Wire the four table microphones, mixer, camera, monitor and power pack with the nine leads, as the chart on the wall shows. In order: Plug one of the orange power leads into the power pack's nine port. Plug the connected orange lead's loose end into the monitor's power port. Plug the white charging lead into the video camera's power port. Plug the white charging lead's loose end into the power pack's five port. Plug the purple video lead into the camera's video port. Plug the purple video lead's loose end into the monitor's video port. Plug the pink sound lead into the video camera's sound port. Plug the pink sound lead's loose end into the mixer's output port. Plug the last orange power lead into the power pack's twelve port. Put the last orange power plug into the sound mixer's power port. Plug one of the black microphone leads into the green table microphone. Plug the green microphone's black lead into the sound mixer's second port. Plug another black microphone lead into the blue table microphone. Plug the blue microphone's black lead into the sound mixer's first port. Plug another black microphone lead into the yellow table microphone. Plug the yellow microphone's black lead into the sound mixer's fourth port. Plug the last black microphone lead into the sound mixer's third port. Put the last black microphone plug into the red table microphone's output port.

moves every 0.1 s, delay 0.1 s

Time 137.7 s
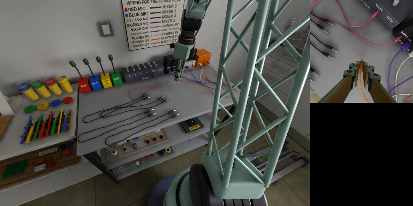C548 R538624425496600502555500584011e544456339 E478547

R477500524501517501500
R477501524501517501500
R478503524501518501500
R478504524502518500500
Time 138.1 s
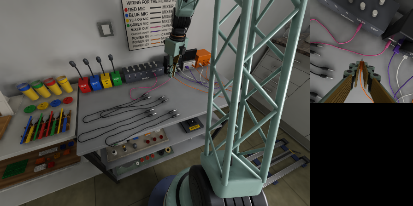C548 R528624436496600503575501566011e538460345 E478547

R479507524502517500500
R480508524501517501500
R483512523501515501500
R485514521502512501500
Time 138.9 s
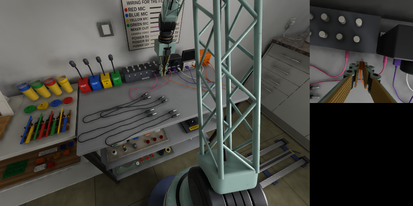C548 R515634453498600505593500536011e530471361 E478547

R499504503501500500500
hold
hold
hold
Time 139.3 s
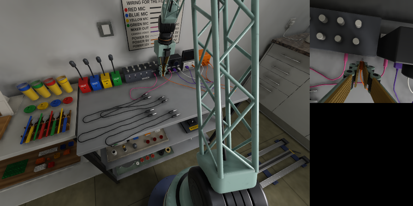C548 R515635455498600505593500536011e529473362 E478547

hold
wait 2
R499500503
R498500505
R497500507
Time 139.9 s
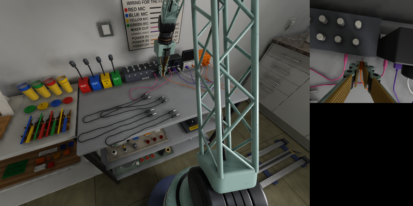C548 R514635455498600506593500536011e529473363 E478547

R497500507
R497499508
R497500508
R496501510
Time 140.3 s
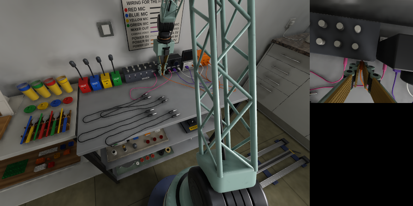C548 R513635458498600505593500536011e528475365 E478547

R496500511
hold
R498500506
hold
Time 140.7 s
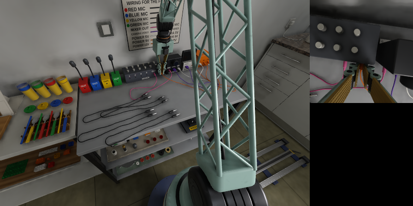C548 R513635460498600504593500536011e528476366 E478547

hold
hold
R498500504
R499500502
R500500501
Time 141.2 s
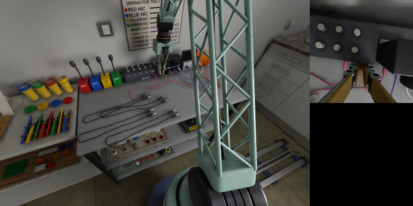C548 R513635460498600505593500536011e528476366 E478547

R500500500
hold
R500500499
hold
hold
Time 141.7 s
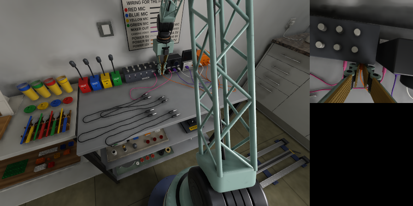C548 R513635460498600506593500536011e528475365 E478547

R500500499500500500513
hold
hold
hold
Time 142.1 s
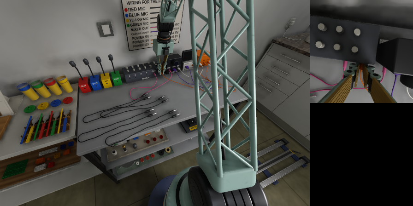C548 R513635460498600506593500536012e528475365 E478547

hold
hold
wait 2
R501492498
R502483495
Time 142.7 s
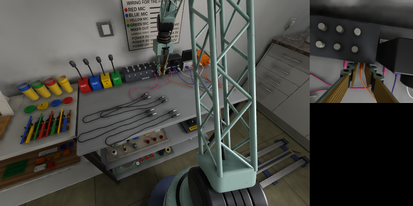C548 R513635459498600506593500536024e528475365 E478547

R505477486
R508478479500501500500
R509484477501507500500
R508492480501513500500
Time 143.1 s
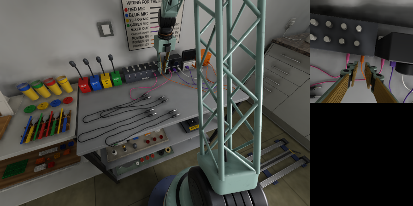C548 R515627454498600507594500535024e530469357 E478547

R506497482501516500500
R506498482501517499500
R505498482502517499500
R505499482501517499500
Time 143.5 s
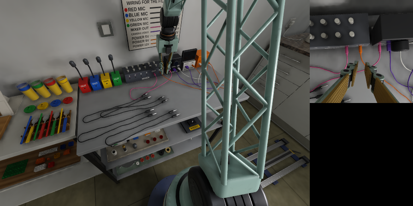C548 R518624445499599510599499513024e531463349 E478547

R505499482501517499500
R504499482501517498500
R504499482502517498500
R504499482502517498500
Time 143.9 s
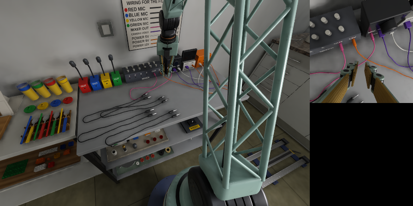C548 R520624437504599513599498486024e531459342 E478547

R505500482501517498500
R504500482501517498500
R504499482501517498500
R504499482501517498500
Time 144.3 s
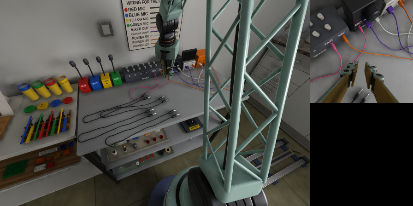C548 R522624429510598515592497461024e529455336 E478547

R504500483500517497500
R504500484500515497500
R502500490500509498500
hold
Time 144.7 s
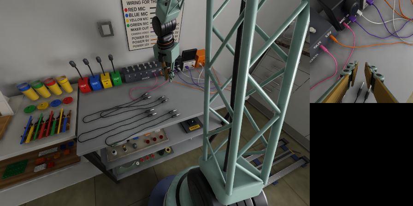C548 R524624422516598514579495439024e528454332 E478547

hold
hold
B500501500
B500507500
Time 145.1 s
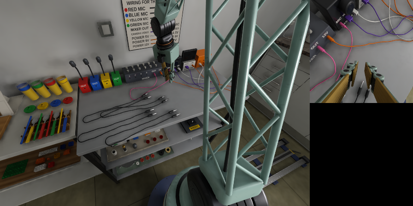C548 R524624421517598513577495437024e527454332 E478547

B500519500
B500533500
B501544501
B501552501
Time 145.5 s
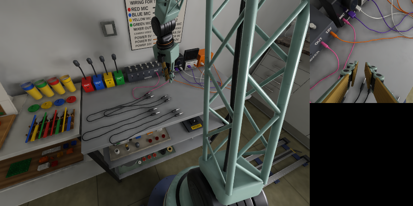C548 R524624421517598513577495437024e527454332 E478547

B501556500
B501556500
B501551500
B501543500
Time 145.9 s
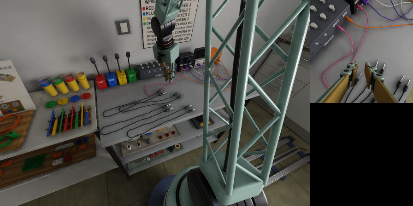C548 R524624421517598513577495437024e528454332 E478547

B500533500
B500521500
hold
hold
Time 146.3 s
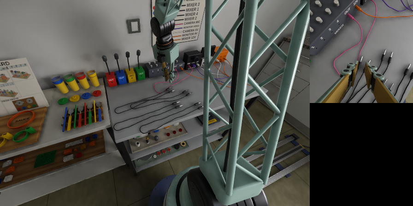C548 R524623421518597513577494437024e527454332 E478547

R501501500500500500500 B500500500
R499507500
R498514500500499500500
R499522501
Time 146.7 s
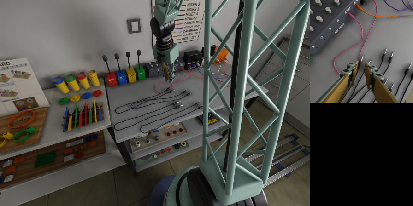C548 R524625421518597513577494437024e527454333 E478547

R498526500500499500500
R498526500500499500500
R499523499500498500500
R499519500
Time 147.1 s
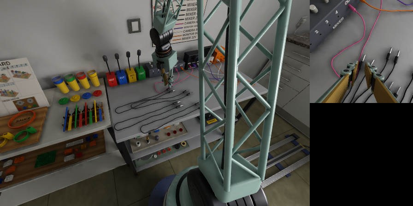C548 R523635421518597513578494438024e525459341 E478547

R499516500
R500512500
R500508500
R500503500
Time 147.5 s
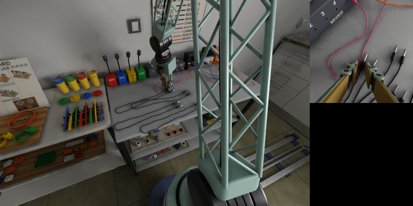C548 R523643421518597513579494439024e523462346 E478547

R499503500501500501476
hold
hold
hold
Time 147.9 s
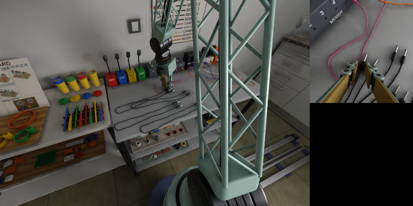C548 R523643421518597514579495439024e523462346 E478547

hold
hold
hold
hold
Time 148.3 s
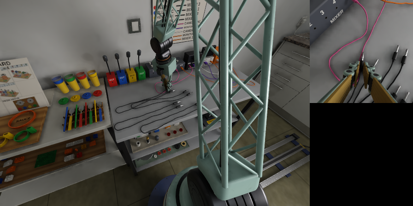C548 R523644421517598514579495439013e523462346 E478547

R501500500
hold
hold
hold
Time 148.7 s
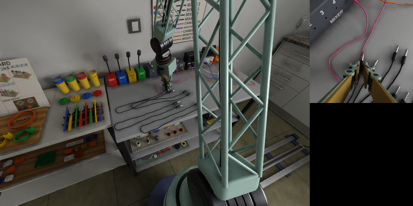C548 R523644421517598514579495439012e523462346 E478547

R494499493
R489496486
R485486481
R484475481
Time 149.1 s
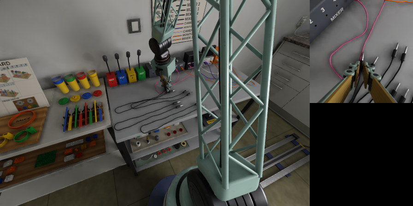C548 R521643418517597515579495439012e522461344 E478547

R486466489498498500500
R487464499498494500500
R485473506498489501500
R482484508499484501500
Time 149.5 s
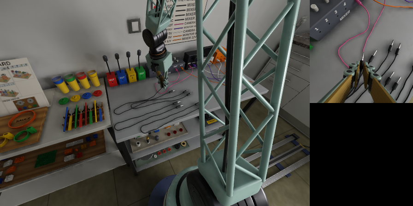C548 R514629413517597516582495443012e521454331 E478547

R479492510500482501500
R478495510500482502500
R478497510500482502500
R478499511501481502500
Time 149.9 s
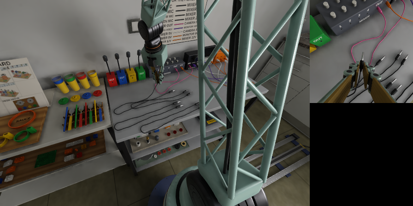C548 R505624417512598518594495465012e520453329 E478547

R478500511501481502500
R479501510500482502500
R478502511500482502500
R479503512501481502500
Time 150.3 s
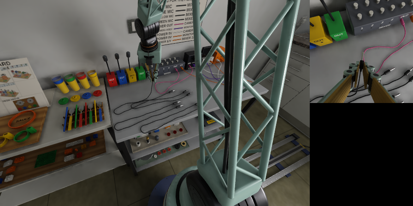C548 R496624422506598521600496493012e518454330 E478547

R480506513500481503500
R482508513500482503500
R484511514500483502500
R486513514501485502500
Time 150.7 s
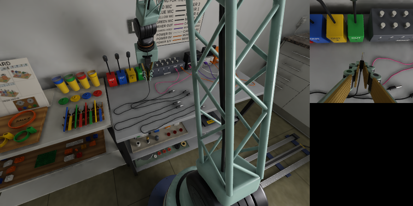C548 R487627427498598521598498522012e516457335 E478547

R490515514501491502500
R493514512
R496512509
R498509506
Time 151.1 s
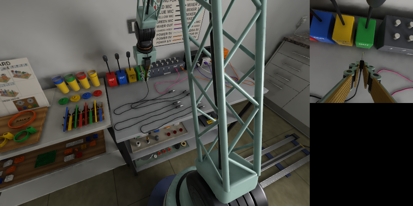C548 R482633433493598520593499536012e514462343 E478547

R499504503
hold
hold
hold
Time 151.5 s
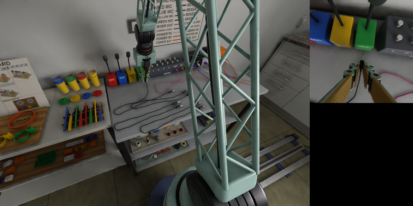C548 R481635435493598520594499535012e513463345 E478547

R498500503
R497499506
R497499507
R497499507
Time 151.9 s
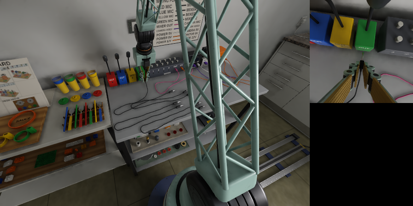C548 R481635436493598520594499535012e513464346 E478547

R497500506
R498500505
hold
hold
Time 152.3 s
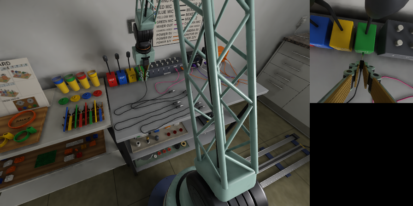C548 R480635438493598520594499535012e512465347 E478547

hold
hold
R500500501
hold
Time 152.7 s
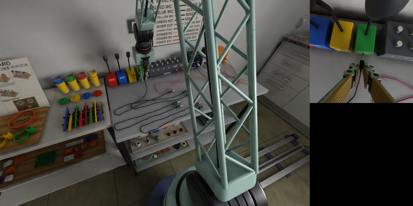C548 R479635439493597521593499536012e513464347 E478547

hold
hold
R498501506
R496500512
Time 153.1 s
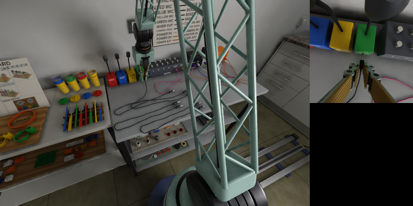C548 R479635439493598521593499535012e513465347 E478547

R495501514
R494501516
R493501519
R494500516
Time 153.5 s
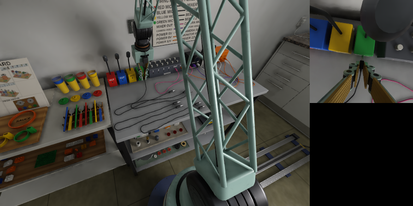C548 R478635442494598517593500536013e511467350 E478547

R496498511
R498498506
hold
hold
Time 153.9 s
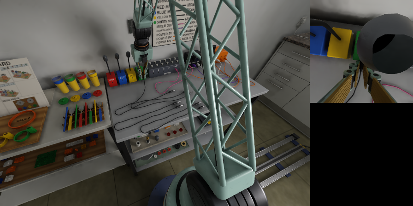C548 R477635445494598518594499535012e511468352 E478547

R499498505
R498498506
R498498507
hold
